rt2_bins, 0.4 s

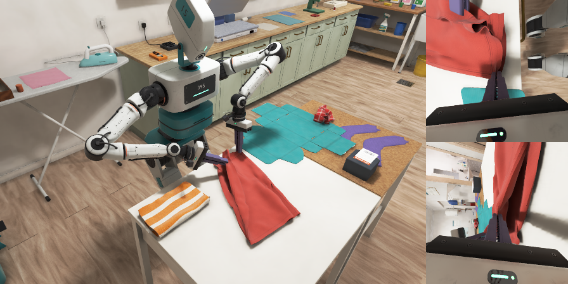R 387 -77 221, 51 76 -39, -25 -30 -92, 3. L 345 82 184, 18 -8 -98, -98 -1 -18, 3. Base. Camera 1058 -896 1099, -55 60 -59, 72 69 3

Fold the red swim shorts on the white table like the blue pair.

0 127 126 127 135 121 127 251 128 128 128 128 128 128 255 128 128 128
